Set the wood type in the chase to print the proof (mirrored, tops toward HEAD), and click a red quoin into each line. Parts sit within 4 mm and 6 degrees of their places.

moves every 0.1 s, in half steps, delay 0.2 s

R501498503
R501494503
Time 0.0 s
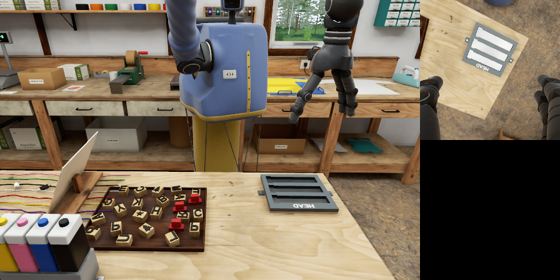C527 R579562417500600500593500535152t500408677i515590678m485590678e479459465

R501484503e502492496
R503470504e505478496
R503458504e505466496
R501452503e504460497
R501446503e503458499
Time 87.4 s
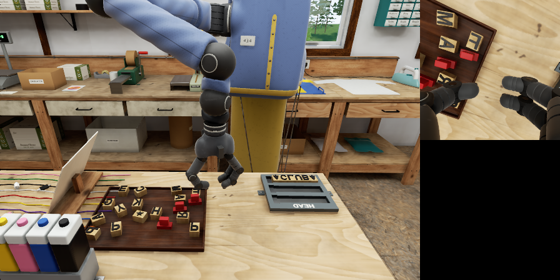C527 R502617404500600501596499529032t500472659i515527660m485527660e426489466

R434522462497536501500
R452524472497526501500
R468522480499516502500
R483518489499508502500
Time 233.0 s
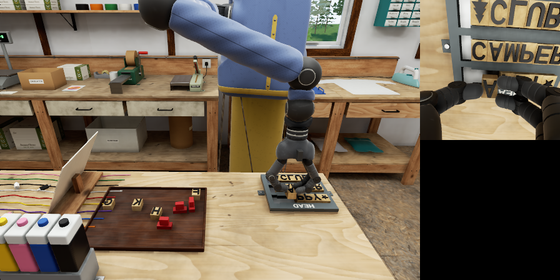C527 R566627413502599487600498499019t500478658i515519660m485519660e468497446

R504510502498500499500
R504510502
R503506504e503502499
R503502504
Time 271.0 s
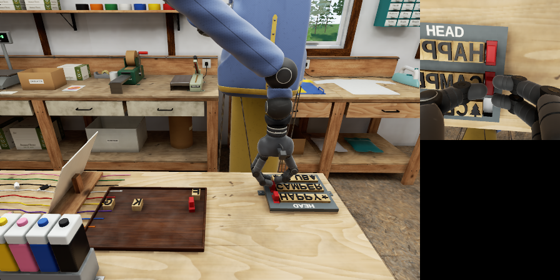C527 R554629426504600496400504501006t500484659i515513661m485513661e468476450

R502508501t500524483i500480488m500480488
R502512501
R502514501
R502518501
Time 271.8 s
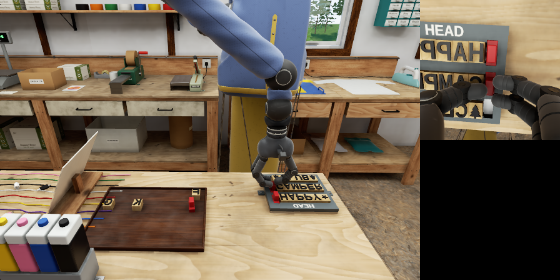C527 R555630426504600496400504501007t500484659i515513661m485513660e468477449

hold
R502518501
R502510501e508504498
R502504501
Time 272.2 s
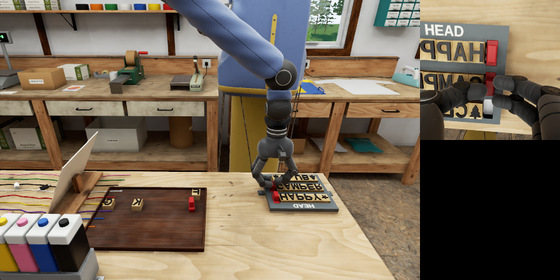C527 R555630426504600496400504501007t500484659i515513660m485514659e468477449

R502498501
R502496501
R502494501
R502492501
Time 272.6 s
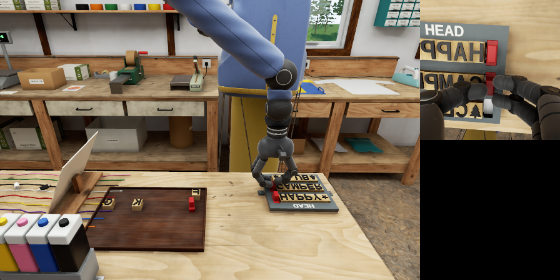C527 R555630426504600496400504501006t500485660i515513661m485513660e468476450

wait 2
R502496501502500501500t500519487i500484490m500484491
Rt500507496i500494497m500494497
R502492501t500499500i500501500m500501500
R502488501t500498500i500502500m500502500
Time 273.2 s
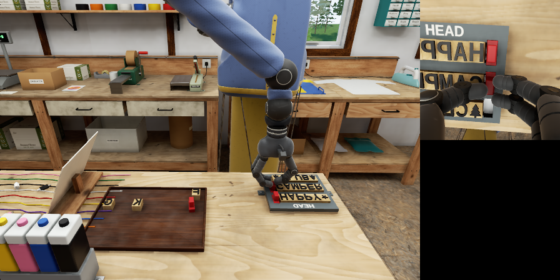C527 R555629426504600496400504501006t500485660i515513662m485513661e468476450

R502484501t500496500i500504500m500504500
R502484501t500495500i500505500m500505500
Rt500497499i500504499m500503499
R504496502i500502499
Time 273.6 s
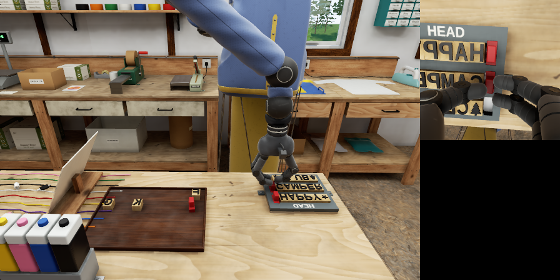C527 R554627426504600497400504501010t500483660i515515662m485515661e468474450

Rt500500499i500500499
Rt500501499
R502496501500502500500
R499490502500512500500
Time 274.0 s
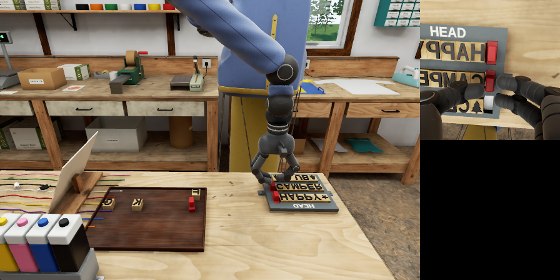C527 R555626426504600497400504501015t500480659i515518661m485518660e468474450

R494484499500524500500
R482478495502540501500
R468474492502554501500
R455474487503566499500e449502515
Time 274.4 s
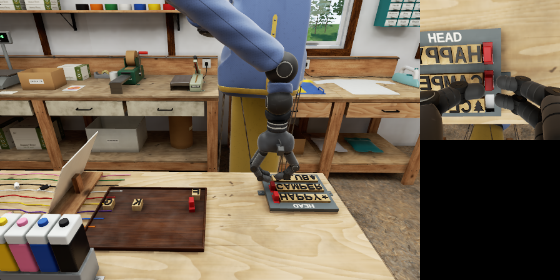C527 R554625426504600496401504510015t500481659i515518660m485518660e466473451

R441474482504576500500
R434478480504584502500
R431484481504588502500
R432486479504592502500e438524521
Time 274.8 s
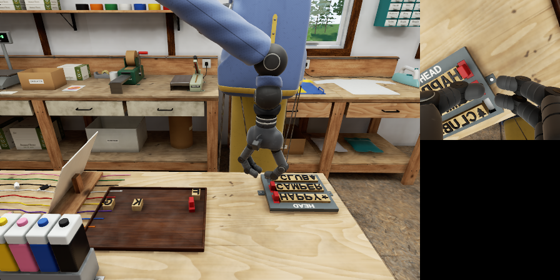C527 R542619422502600498421503562015t500481659i515518660m485518660e456473454

R430490478504598502500e442518523
R430492478501600503500
R429494480501600503500
R430498478501600503500
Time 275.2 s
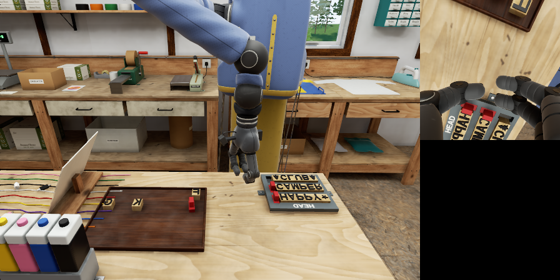C527 R526617417501600500480501598015t500481659i515518660m485518660e442477459

R428502477501598503500e449534523
R430502478499594502500e450528525
R429506480499590502500e452528526
R433510482499584502500e454532525
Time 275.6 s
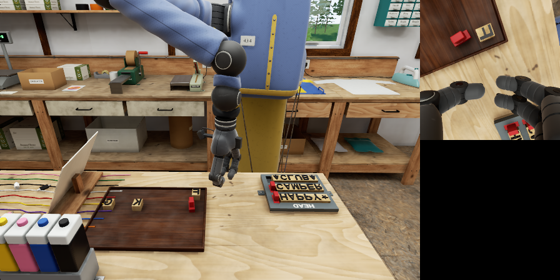C527 R510617412500600500551500586015t500481659i515518660m485518660e429483465

R435510481499578502500e464532521
R443512483500570500500e466530520
R455516487500560500500
R466516491499544502500
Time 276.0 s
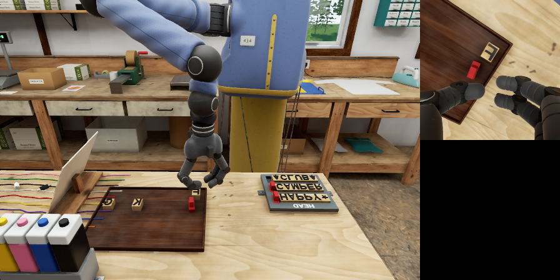C527 R495619408500600500591500540015t500481659i515518660m485518660e420489470

R478516495499526502500
R487512495499512502500
R495506497
hold
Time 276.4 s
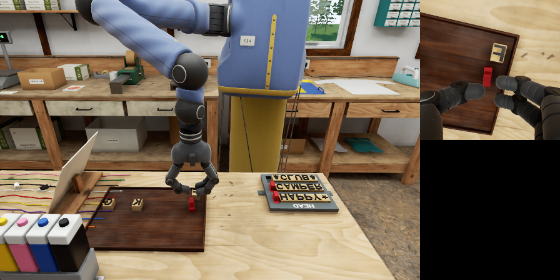C527 R488623406500600500599500513015t500481659i515518660m485518660e415494473

R504498502
hold
hold
R503506504500502500500
R502514505
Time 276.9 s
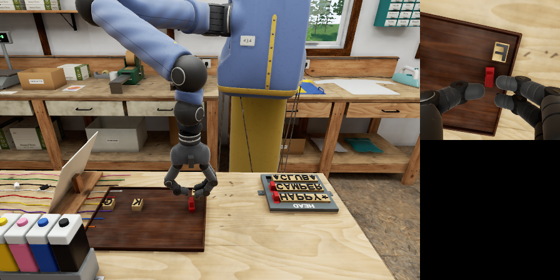C527 R488624405500600500599500512015t500481659i515518660m485518660e415495473

R502520505500502500500
R501520503500502500500
R501516503
R502510501
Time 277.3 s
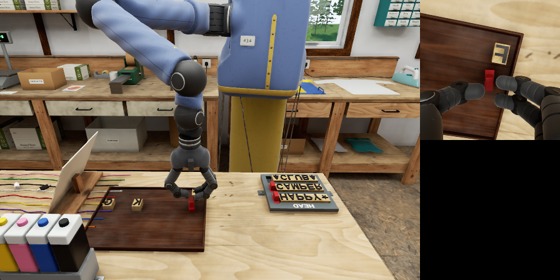C527 R488628406500600500599500511015t500481659i515518660m485518660e415497473

R502506501
hold
R502500501
Rt500504500i500495500m500495500
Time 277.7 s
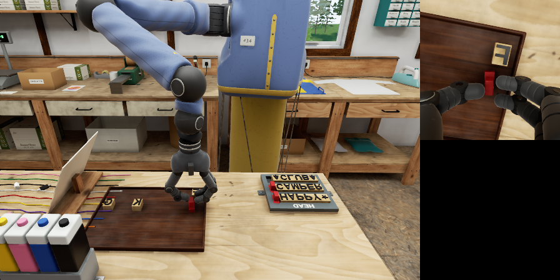C527 R488630406500600500599500510015t500481659i515518660m485518660e415499473

Rt500505500
Ri500494500m500495500
Rt500499500i500494500m500495500
Rt500501498i500498498m500498498
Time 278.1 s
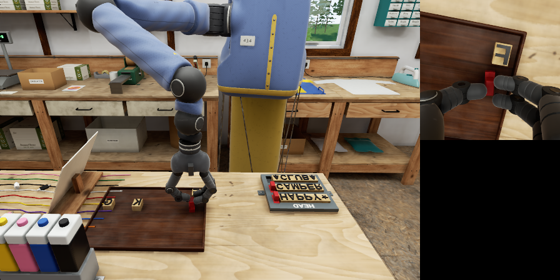C527 R488631406500600500599500510008t500484659i515514661m485514661e415500473

Rt500503497m500498498
Rt500505498i500498499m500498499
R502492501t500505498i500497499
R504486502t500505498m500497499
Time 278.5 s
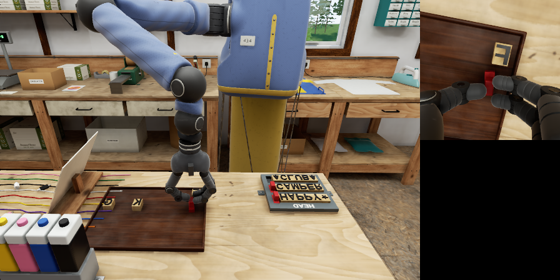C527 R488631406500600500599500510007t500483658i515513660m485513660e415500473

R504476502t500505497i500496498m500496498
R502468501t500506497i500495497
R502460501e501476503
R504462502t500507496m500494497
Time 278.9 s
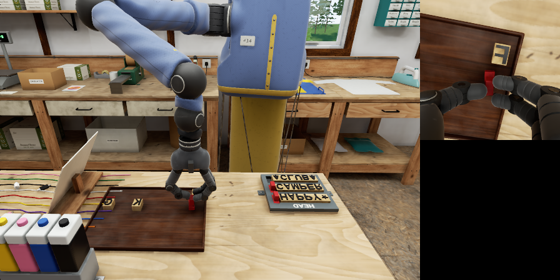C527 R488627406500600500599500510007t500484659i515513661m485513661e415498473

R504474502
Rt500508496i500494497
hold
Rt500509495i500493496m500493496
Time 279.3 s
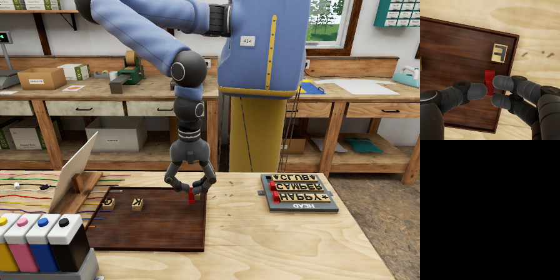C527 R488621406500600500599500510007t500484659i515513661m485513661e414494474

R504496502500498500500
R505490503500490500500
R509482505500480500500t500510494i500492496m500492496
R518474509500464500500
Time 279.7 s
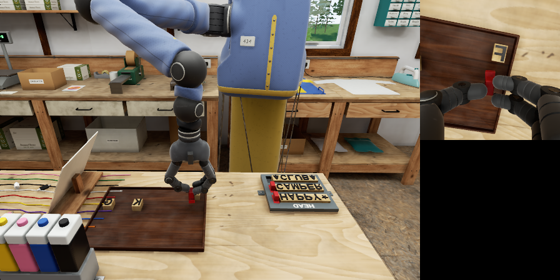C527 R488621406500600500599500512007t500484659i515513661m485513661e414494474

R530470516500452500500t500511493i500491495m500491495
R547468523500440500500e519468490
R557470529500434500500e529464484
R564474532500426500500t500512492i500490494m500490494e533468481
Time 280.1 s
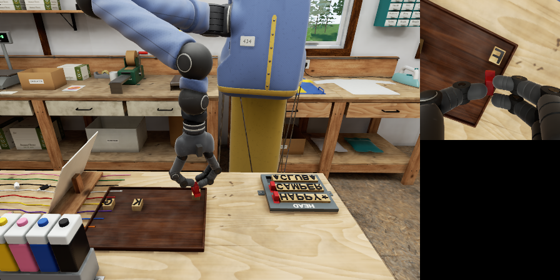C527 R492616408500600500592500540007t500484659i515513661m485513661e415490474

R568478534500422500500e536472481
R568484534503416499500e539476478
R568486534503412499500e538474480
R568490534501410498500e541476479
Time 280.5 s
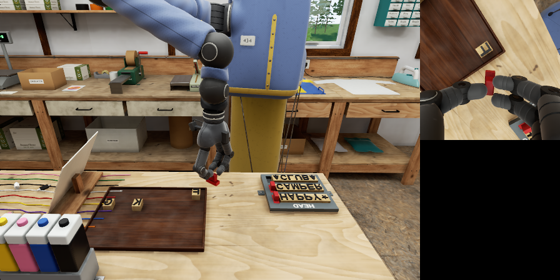C527 R506612415500600500556500583007t500484659i515513661m485513660e422482470

R569494537501410498500e544480478
R570496535504408497500e546482477
R571498533507408495500e549486476
R570502535508410493500e549488476
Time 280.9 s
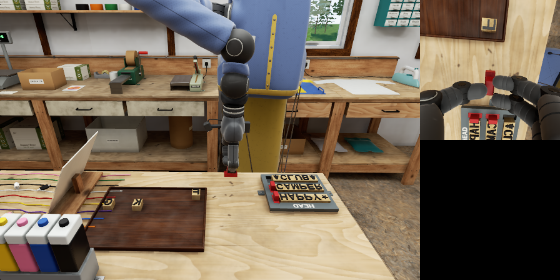C527 R520610423500600501492499600007t500484659i515513661m485513660e432475465

R568504534507412492500
R566508533507416492500
R566512533507420490500
R566516533507426490500e549506476
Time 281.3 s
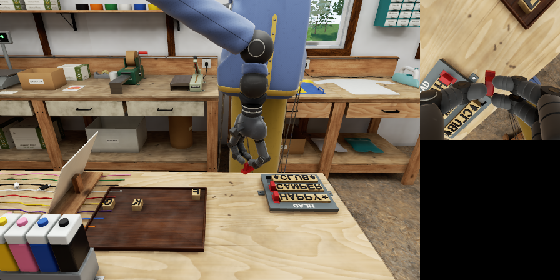C527 R535612430502600506431497572007t500484659i515513660m485513660e444472460

R564520530506432489500e551504477
R554522527506438489500e544508481
R543524521503448490500e534514484
R528524515502462492500e520518488
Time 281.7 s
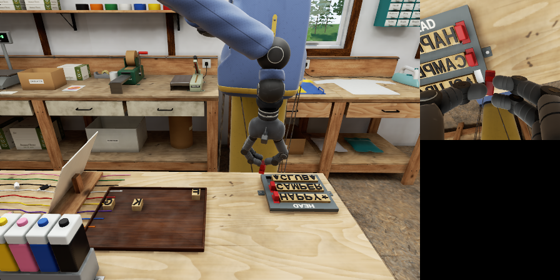C527 R548616437503599513404500526007t500484659i515513660m485513660e456472455

R519520510503476495500e512516491
R511516506502490496500e506516494
R507508504
R504502502
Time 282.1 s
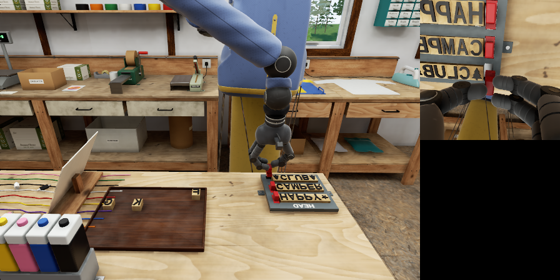C527 R553621439504599515400504502007t500484659i515513660m485513660e462474452

hold
R502498501
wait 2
R501502503497500496500
R499508502495500493500
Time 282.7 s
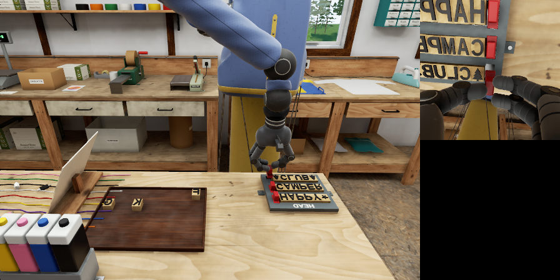C527 R554622440505599516400505501007t500484659i515513660m485513660e462476451

R498510504496500491500
R501510503
R504508502
R506506501
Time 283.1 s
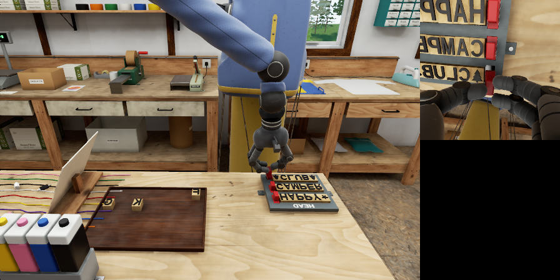C527 R553624440510599513401510501007t500484659i515513660m485513660e458478452

R508504502
R505504503
R502506501
R498504499t500513491i500490495m500490495
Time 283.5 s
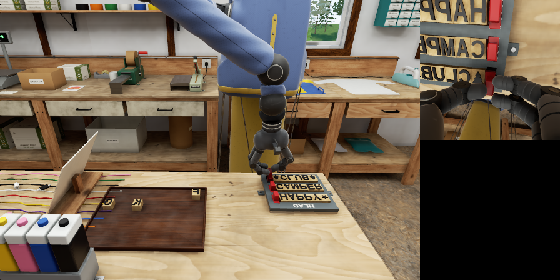C527 R554626440510599513401510501007t500484659i515513660m485513660e458479452

R496500498
R498498495
R500498491
R501498494493500501500
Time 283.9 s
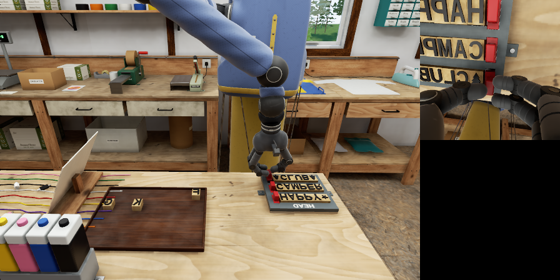C527 R554627439510599513401510501007t500484659i515513661m485513661e458480452

R501498503486502501500
R503500506480502503500
R504502509479502505500
R505502507483500507500
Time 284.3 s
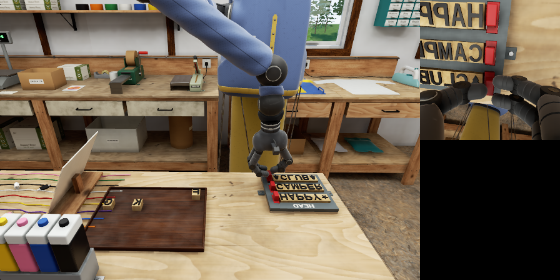C527 R553627439510599507400510501007t500485659i515513661m485513661e457480452

R506502506489500508500
R507504504493500508500
R507506504497500505500
hold
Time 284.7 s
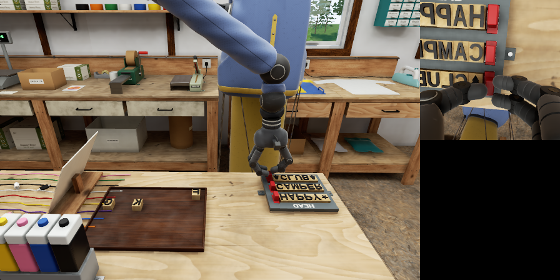C527 R554628440505600496400505501007t500485659i515513661m485513661e462478451

R504500502499500502500
hold
hold
hold
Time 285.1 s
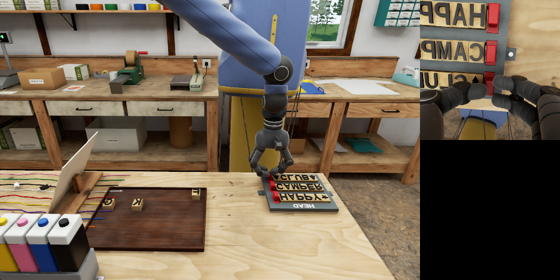C527 R554629440503600495400503501007t500485659i515513661m485513661e465478450

R502502501t500518487i500484490m500485491
R502506501t500522484i500481488m500481489
R504508502t500523483i500480487
R502510501m500480489
R501512503t500524483
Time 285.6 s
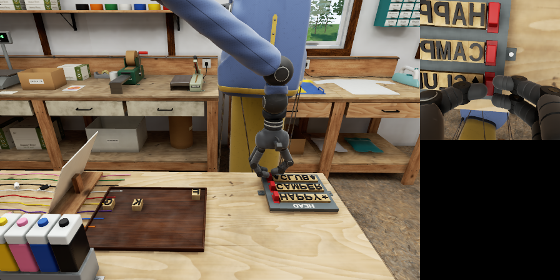C527 R554629440503600495400503501006t500485659i515513661m485513660e465479450

R501516503
R501520503
R501524503
R501526503
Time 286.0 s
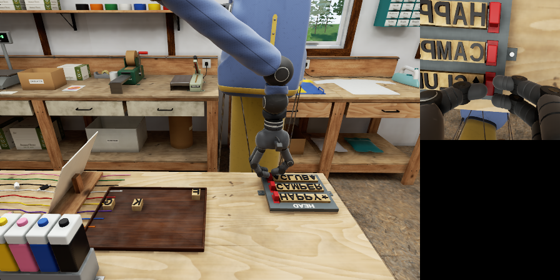C527 R555630440503600495400503501007t500484659i515513661m485513660e465479450

R501528503
hold
R501528503
hold
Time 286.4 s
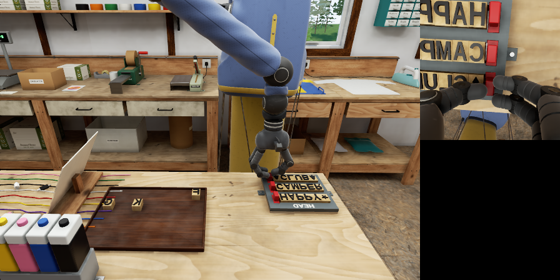C527 R555630440503600495400503501007t500484658i515514660m485514660e465480450

hold
R501520503e502512496
R501512503e501504498
R501506503
R501500503
R501496503
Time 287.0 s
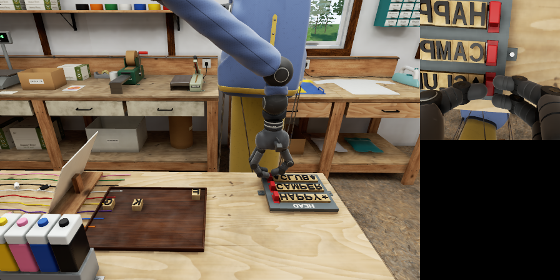C527 R555630440503600496400503501007t500485659i515514660m485514660e465479450

R501494503t500523483i500479487m500479488
hold
hold
Rt500513492i500489494m500489494
R502496501t500501500i500500499m500499500
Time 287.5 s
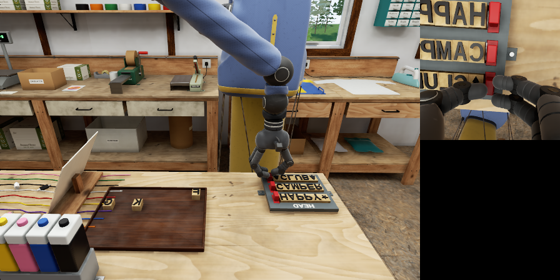C527 R555630440503600496400503501006t500485660i515513661m485513661e465478450

R502494501t500498500i500502500m500502500
R502490501t500497500i500503500m500503500
R502486501t500495499i500505500m500505500
R502484501
Rt500499499m500502499
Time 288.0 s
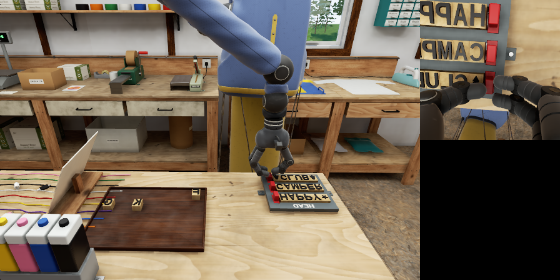C527 R554628440503600495400503501010t500482660i515515661m485515661e465478450

Ri500501499
R504498502i500500499
hold
R502496501502500501500t500498500i500502500m500503500
R502490501505500503500
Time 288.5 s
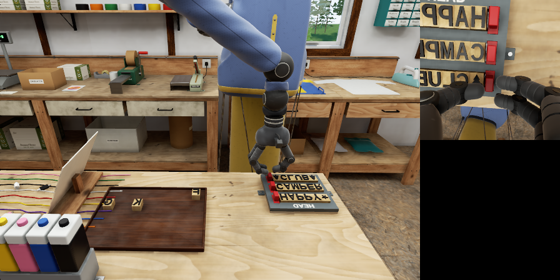C527 R554627440503600495400503501015t500480659i515518660m485517660e465476450

R504480500508500507500t500496500i500504500m500504500
R505464498506500506500t500493500i500507500m500507500
R508450498t500497500i500504500m500503500
R514430496t500490501i500510500m500510500e501452514
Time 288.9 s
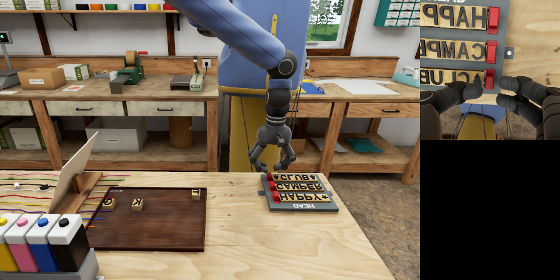C527 R555624440500600499400500501021t500477659i515521660m485521660e467475450

R520414493t500498500i500503500m500502500e504440518
R527404487t500491500i500510500m500510500e510440519
R535400485t500499500i500502500m500502500e515440519
R543398480t500493502i500509505m500509505e521438520
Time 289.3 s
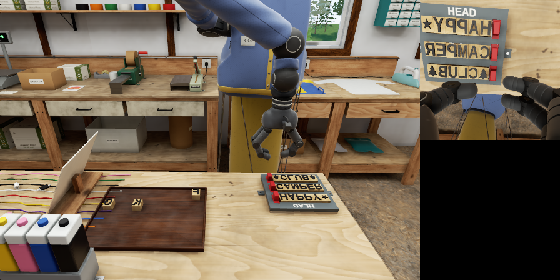C527 R557608438500600500400500501036t500470659i515528660m485528660e468464453

R546398477t500494504i500506504m500506504e528440520
R548406478t500491510i500513515m500513515e530450516
R545420479t500492510i500504505m500505505e529460513
R537436481t500489512i500506509m500506509e527470510
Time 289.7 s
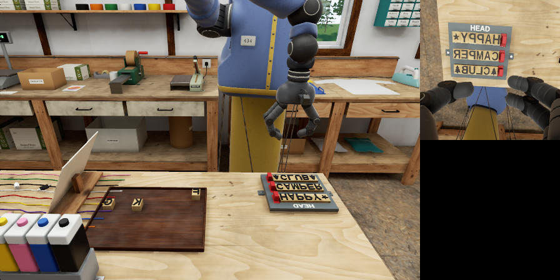C527 R566586434500600500400500501052t500463662i515537665m485537665e472450458

R531448485t500497503i500500501m500500501e520476509
R524464490t500493505i500509506m500509506
R516478495t500486503i500516504m500516504
Rt500478503i500522503m500522503
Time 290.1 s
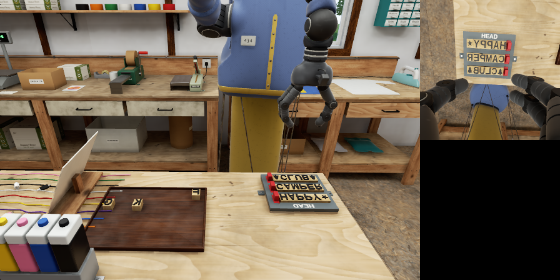C527 R573574430500600500400500501069t500453674i515544675m485544674e478442461

R504496502
hold
hold
hold
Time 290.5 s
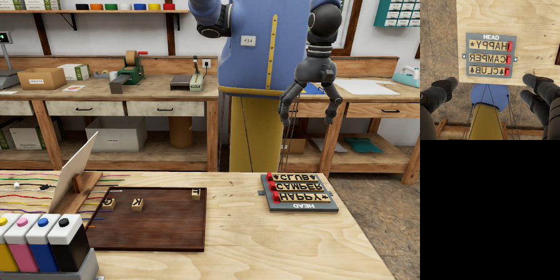C527 R575572430500600500400500501111t500432677i515566678m485566678e479440461

hold
R502500501
hold
R502500501
hold
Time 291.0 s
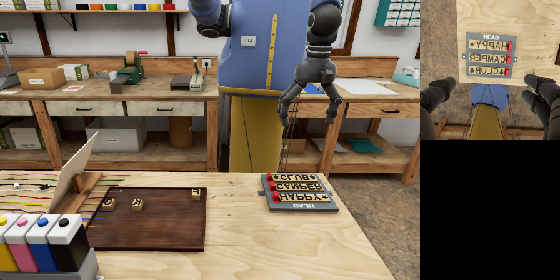C527 R575572430500600500400500501114t500431677i515567678m485567678e479440461

hold
R504498502
hold
hold
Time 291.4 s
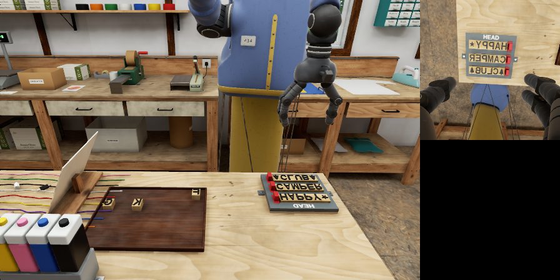C527 R574572429500600500400500501114t500431677i515567678m485567678e479441461

hold
hold
hold
hold
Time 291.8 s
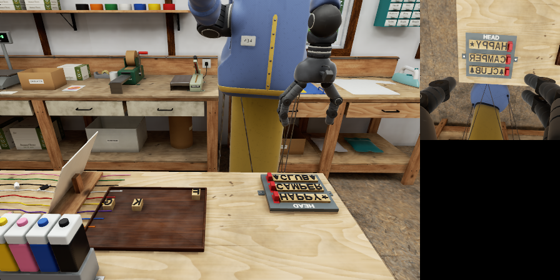C527 R575572429500600500400500501114t500431677i515567678m485567678e479441461

done
